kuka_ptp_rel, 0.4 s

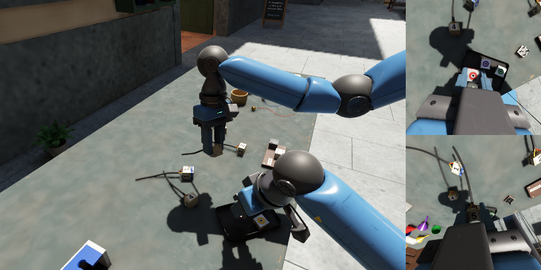R joints -8 46 59 11 -109 44, 655 -91 143, -10 16 -98, -55 -83 -8, 30. L joints -18 9 105 9 -89 -22, 539 30 84, 35 -28 -89, -67 -75 -3, 28. Torso joints 674. Camera 508 401 550, 28 -77 -58, -94 -35 1

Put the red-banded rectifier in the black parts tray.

R: PTP_REL {A1 1.45, A2 -11.09, A3 13.13, A4 -11.79, A5 8.51, A6 -8.89}
R: GRIP(15.6)
L: PTP_REL {A1 -0.87, A2 2.19, A3 -8.44, A4 -1.96, A5 -1.29, A6 -0.04}
L: GRIP(15.8)
